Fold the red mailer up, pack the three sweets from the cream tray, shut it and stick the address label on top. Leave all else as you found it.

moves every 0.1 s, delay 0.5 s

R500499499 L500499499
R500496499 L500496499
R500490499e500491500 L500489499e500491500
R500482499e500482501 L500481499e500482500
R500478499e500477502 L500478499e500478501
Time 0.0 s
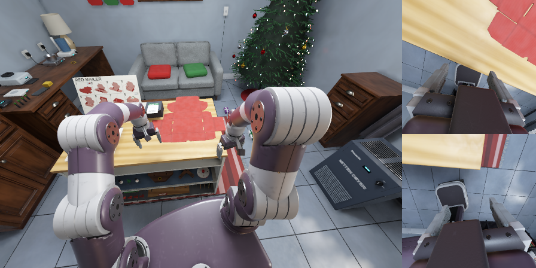C549 R532639344500600500594500535094e532533295 L430646364501600500593500536094e437555304 E479549

R500480498e500479502 L500481499e500480501
R500486499e500485502 L500486499e500486501
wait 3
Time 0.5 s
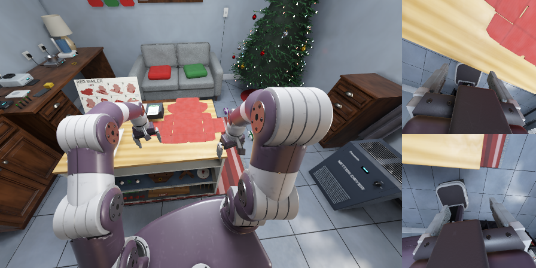C549 R532638344500600500594500535094e532534294 L430645364501600500593500536094e437556303 E479549

hold
hold
B502500497
B512500486
B527499469
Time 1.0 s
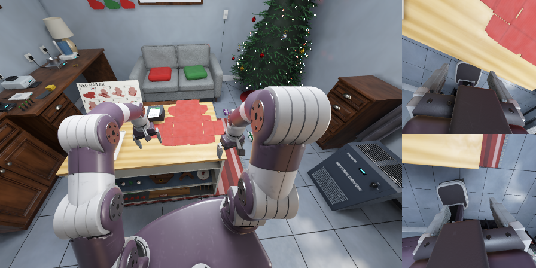C549 R532639344500600499594500535094e532533295 L430646364501600499593500536094e437555304 E479549

B541497453
B550496443
R499501503 B554496438
B552496440
B544497449
B531498464
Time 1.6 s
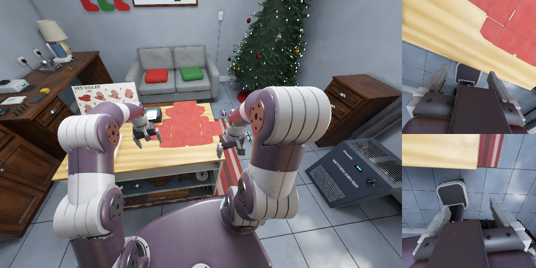C549 R532638345500600500594500535094e531533299 L430645365500600500593499536094e436555310 E479549

B515499482
hold
hold
hold
hold
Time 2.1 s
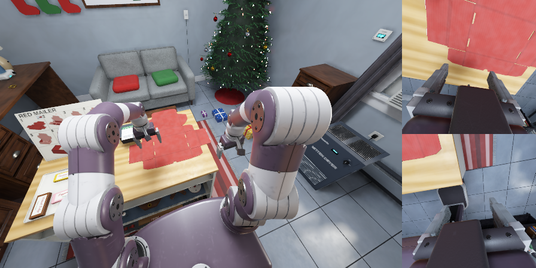C549 R532639343500600499594500535094e532533293 L431646363501600499593500536094e437555302 E479549

hold
hold
hold
R492503502499500502500 L505503498500507500500
R483509508498500504493 L509509499500515500500
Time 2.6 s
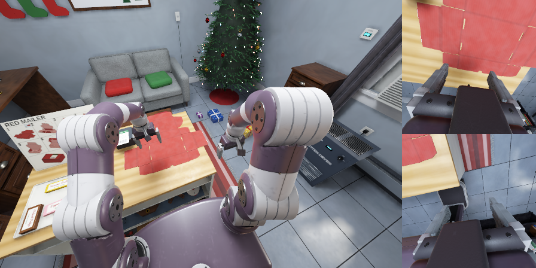C549 R532638344500600500594500535094e531533295 L430645364500600500593500536094e436555304 E479549

R480512511498500506500 L511512500500519500500
R479511510499500506486 L511511500500519500500
R480510509499500506500 L511510499500518500500
R480509509499500506492 L511510498500518500496
R480510510498500506500 L511510499500518500500
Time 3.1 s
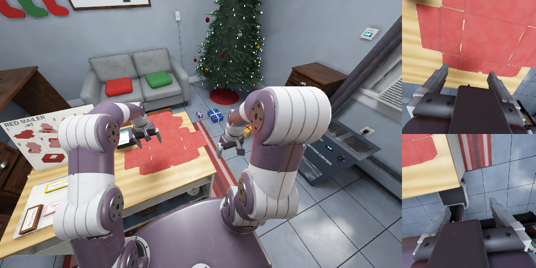C549 R531639345499600499594502535094e531533297 L431646364501600499595500533094e437555304 E479549

R479510510498500506493 L511510500501518500500
R479510510499500506500 L511510499501518500500
R479510510499500507493 L511511498500518500500
R479510510499500507500 L511510499500518500500
R480510510498500506493 L511510500500518499497
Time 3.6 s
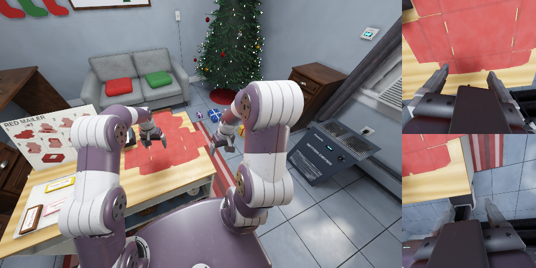C549 R520645350489599495593512535072e530537307 L437652364500600499600500499090e440558306 E479549

R480510510498500506500 L511510499500518499500
R479510510499501506492 L511511499500518500500
R479510509499501506500 L511510499501518500500
R480510509499500506493 L511510499501518500500
R480510510499500506500 L511511499500518500500
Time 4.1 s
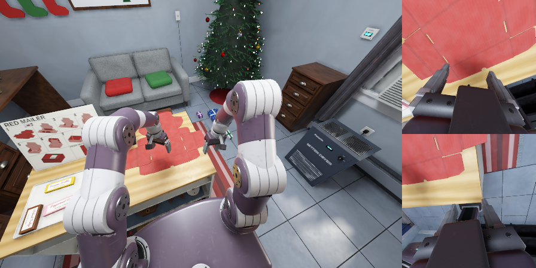C549 R508652356478597491591524534051e526543319 L444659364500600499593500463090e443561309 E479549

R480509510499500506493 L511511499500518500496
R479509510498500506500 L511510499500518500500
R479509510498500507493 L511510499500518500500
R480510510499500507500 L511510499500518500500
R480510510499500506492 L510511499501517500500
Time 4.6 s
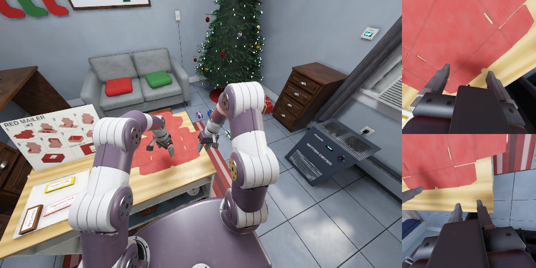C549 R499657361469594488588533533036e524549326 L449664364500600500578500437087e446563310 E479549

R479509510499501506500 L509513499501515499500
R479509510499501506495 L507516499500512499497
R480510510498500506500 L504519499500508500500
R481509509498500506492 L502521499
R488505506 L501515499501501500500
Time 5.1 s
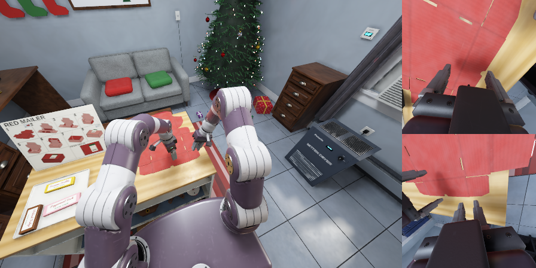C549 R488662367459590484584544532022e521557334 L455670364500600499552499415083e450567312 E479549

L500508499
L500504498
L500504498
R499499499 L499503499
hold
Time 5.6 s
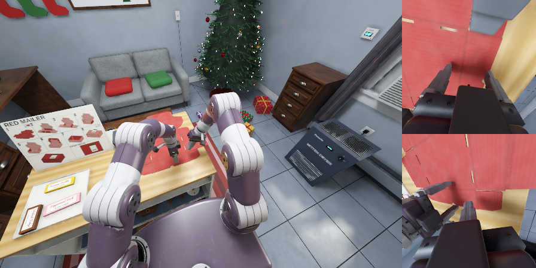C549 R478668372450584480579553529000e517566341 L458680364500600499535499406080e452573315 E479549

hold
hold
hold
hold
R499498499
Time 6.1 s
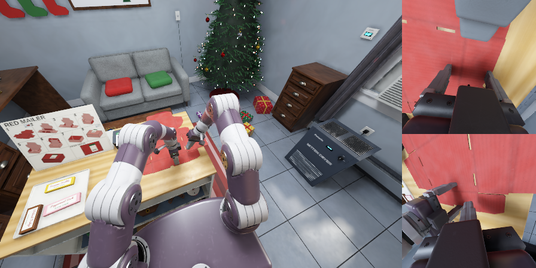C549 R477668373449584481579554529000e517567342 L458683364500600500535500406080e452575316 E479549

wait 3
R498501499 L500502496
R496504498 L502502492
R496505498 L505502484
R496504498 L508502477
R496503498 L510502471500500500500
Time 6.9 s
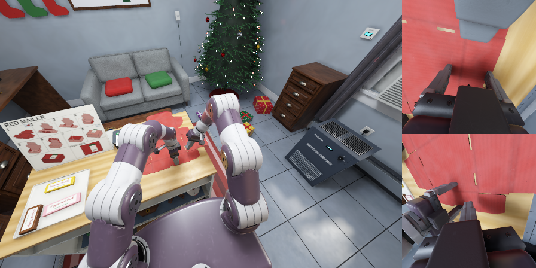C549 R476668373449584481579554529000e517567342 L458683364500600500535499406080e452575316 E479549

R496504497 L511502468
R496504498 L512502467
R496504498 L512501467
R496504498 L511501468
R496505497 L510501471
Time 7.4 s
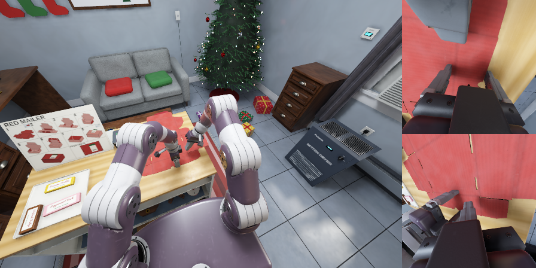C549 R475671373449584481579554529000e515568342 L461683356500600500535500406080e454571313 E479549

R495505498 L507501477
R496504498 L505501485
L503501492
R499500499
hold
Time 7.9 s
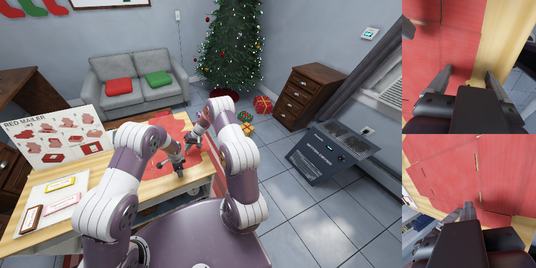C549 R473673372449584481579554529000e514570343 L467683342500600501535501406081e458566308 E479549

hold
R499504498 L500497498
R498509497500501500500 L499494500
R498511497500502500500 L493494516503501501500
R498510497 L487496529507502502500
R498509498 L490500522506502502500
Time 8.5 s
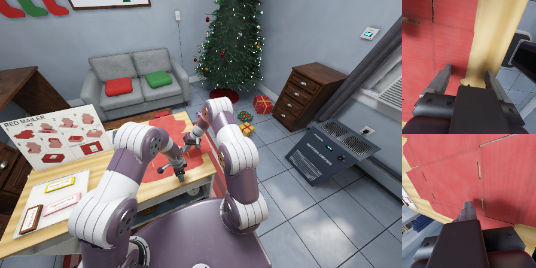C549 R471675372449584481579554529000e513571343 L468683337500600501535501406080e460564305 E479549

R499508498 L496502509
R500508498 L499504502
R501508498 L500504500
R501508498 L499503500
hold
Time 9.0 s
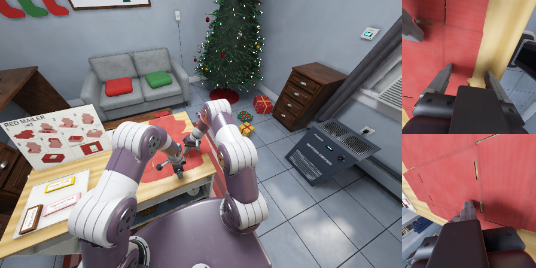C549 R471679371449584482579554528000e512574344 L466682343498600505534505406080e458564306 E479549

L499503500500500500500
hold
hold
R500509497 L498501504
R500510495 L497500508501499501500
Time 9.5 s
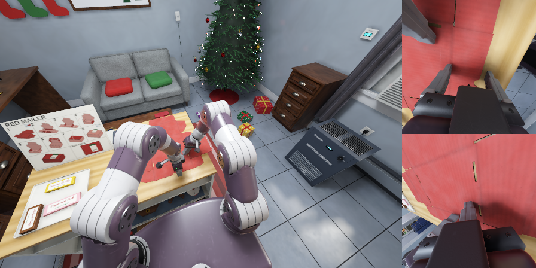C549 R470682372448583482579555528000e512577346 L465683346498600507533507406080e458566308 E479549

L496500511
L496500510
L497500507
L498500505502500500500
hold
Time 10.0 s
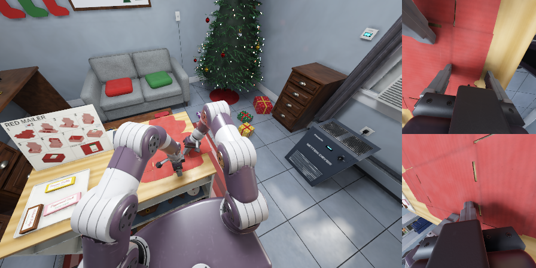C549 R470681372448583482578555528000e512577346 L465683346498600506533506406081e457566309 E479549

hold
L497500507
L497499508
L497497508
L497493508
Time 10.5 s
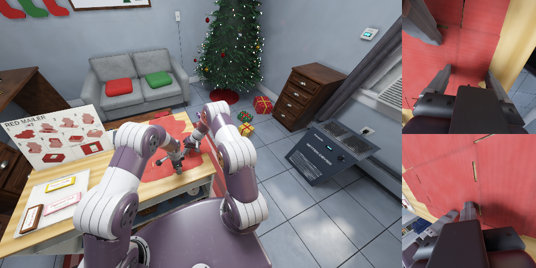C549 R470681372448583483578555529000e512577346 L464683349498600505534506406081e456567310 E479549

L498489508
L498486508
L498483509
L498481510
L498480509
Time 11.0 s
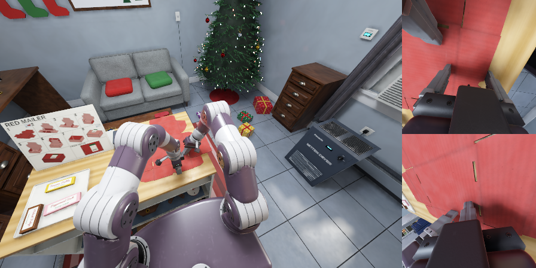C549 R470681372447583483579555528000e512576346 L463683350498600505534505406082e456567310 E479549

L499481507502499500484
L499483504
R500510494499499499500 L499485501501500500482
L498490505
L496495509500500500482
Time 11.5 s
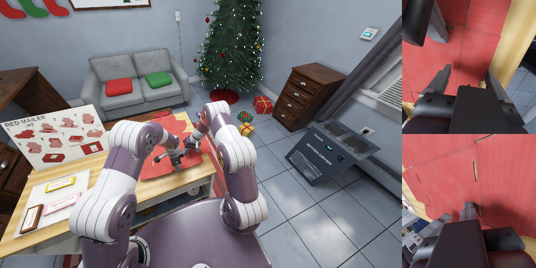C549 R470681372447583484579555528000e512576346 L463677351498600505533505406082e455563308 E479549

L496502510
L496506509500500500482
L498507504497500499500
L500505499495500498500
hold
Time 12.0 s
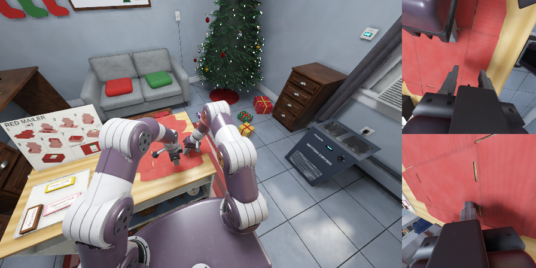C549 R470682372447583483578555528000e512576346 L462669353498600507534507406048e454559305 E479549

hold
L500500500500500500500
L500500500500500500488
hold
hold
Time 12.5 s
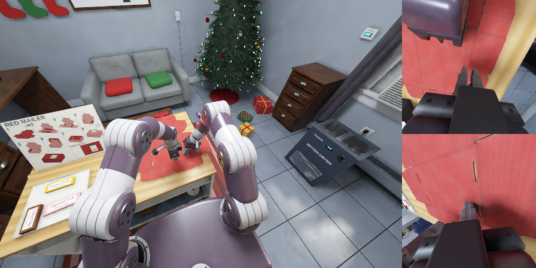C549 R470682372447583483578555528000e512576346 L461671356499600503534503406012e453563308 E479549

hold
hold
hold
L507505483505501502500
L514512467511502504535
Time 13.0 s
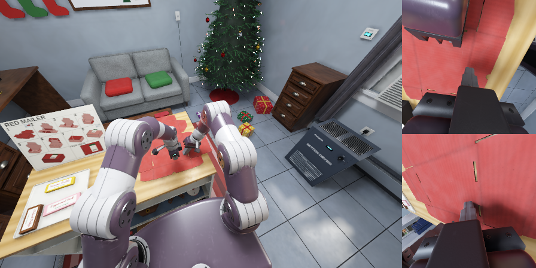C549 R470682372447583483578555528000e512576346 L461671356500600502534502406000e453563309 E479549

L515519463511502504500
L511522471507501502524
L506520484
L502514495501500500500
L498507503
L497502507
L496500510
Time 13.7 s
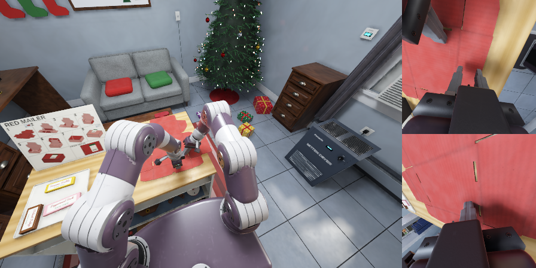C549 R470681372447583483578555528000e512576346 L465676346495599513532514406035e458560303 E479549

L496499509
L497495507
L497491507
L497487508
L497484510
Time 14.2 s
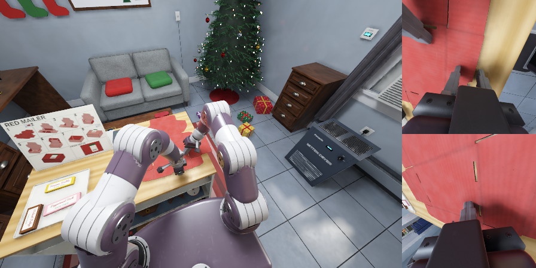C549 R470682372447583483578555528000e512576346 L466682344494599516531517407040e460564304 E479549

L496483512
L495482514
L495484516
L494486518
L493489521
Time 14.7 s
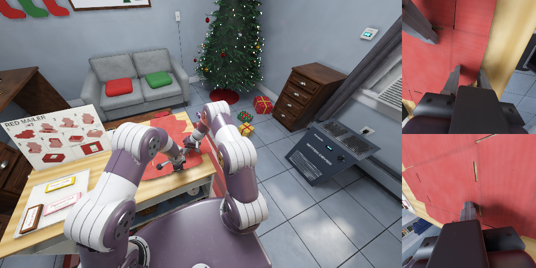C549 R470681373447583484578555528000e512576346 L465680346495599515531516406042e459562305 E479549

L491493525
L490498526498499500500
L491502523494499499500
L496504510493500498500
L501504497494500497475
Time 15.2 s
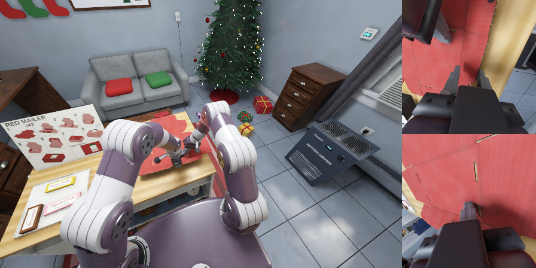C549 R470681373447583484578555528000e512576346 L464671351495599515531515406041e457558303 E479549

L503503491495500498500
L503502491496500498500
L502501495498500499500
hold
hold
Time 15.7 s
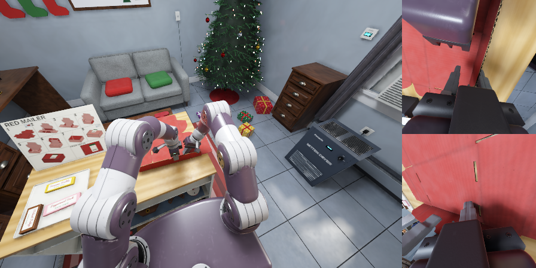C549 R470682372447583483579555528000e512576345 L461670360497600506532507405040e454563309 E479549

L500500500500500500484
hold
hold
hold
hold
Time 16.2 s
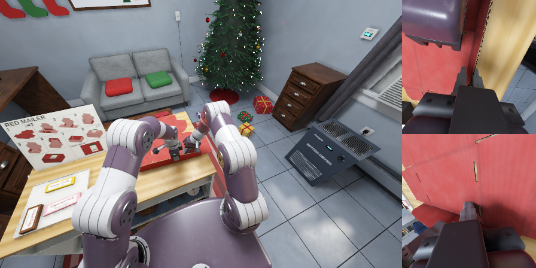C549 R470681372447583483578555528000e512576346 L462671357499600502532502405016e454564309 E479549

hold
R500501496
R500494498 L500500498
R500493499 L502500492500498500500
R499495499 L506500483
R499498498500499500500 L510500471499497500500
R499499498 L512500465498497499500
R499499498500499500500 L511500469498497499500
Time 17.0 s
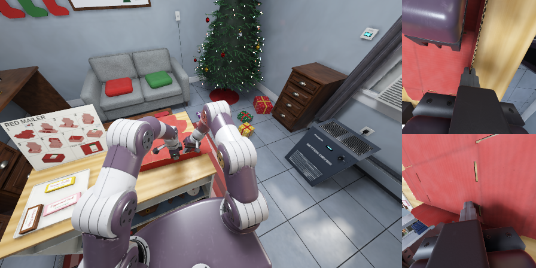C549 R470681372448583483579555528000e512576345 L462671357499600502531502405002e454564309 E479549

R499500498 L509500477
R499504499500499500500 L504500487499499500500
R499507499 L501500495499499500512
R499508499 L500500498
R500508499
